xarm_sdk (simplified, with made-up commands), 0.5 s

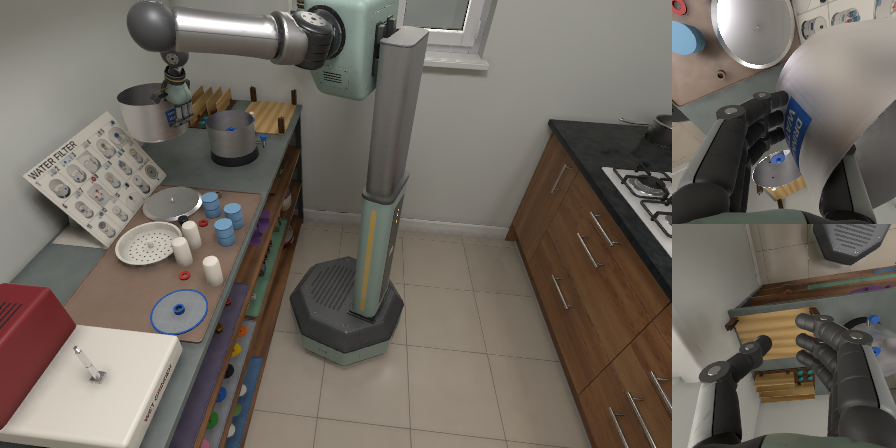R 438 -407 1220, 0 0 -100, -28 96 -1, 25, tips 0 -23 145, 23 21 147, 0 21 146, -23 20 146. L 549 276 1137, 28 -1 -96, 96 -7 28, 0, tips 0 9 144, 23 -4 146, 0 -6 146, -23 -3 145. Base. Camera -411 1120 1723, 30 -69 -66, -90 -43 3
right.set_servo_cartesian([438.2, -406.6, 1220.2, -179.7, 0.2, -163.9])
right.set_gripper_position(171)
right.move_thumb(0.0, -22.5, 144.9)
right.move_index(23.0, 20.8, 146.7)
right.move_middle(0.0, 20.5, 146.5)
right.move_ring(-23.0, 20.4, 146.3)
left.set_servo_cartesian([549.2, 276.0, 1136.6, 163.6, -0.6, 86.1])
left.set_gripper_position(0)
left.move_thumb(0.0, 8.9, 143.9)
left.move_index(23.0, -4.1, 145.9)
left.move_middle(0.0, -6.3, 146.2)
left.move_ring(-23.0, -3.4, 145.3)
base.move(0.0, 0.0, 0.0)

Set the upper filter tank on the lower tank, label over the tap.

right.set_servo_cartesian([437.7, -401.8, 1222.0, -179.4, 0.1, -163.8])
right.set_gripper_position(170)
right.move_thumb(0.0, -22.3, 145.0)
right.move_index(23.0, 20.6, 146.6)
right.move_middle(0.0, 20.6, 146.3)
right.move_ring(-23.0, 20.8, 146.4)
left.set_servo_cartesian([548.7, 280.4, 1137.7, 162.5, -0.4, 86.2])
left.move_thumb(0.0, -19.1, 125.1)
left.move_index(23.0, 9.8, 139.4)
left.move_middle(0.0, 12.6, 136.3)
left.move_ring(-23.0, 9.7, 138.0)
base.move(3.0, -15.6, -0.8)
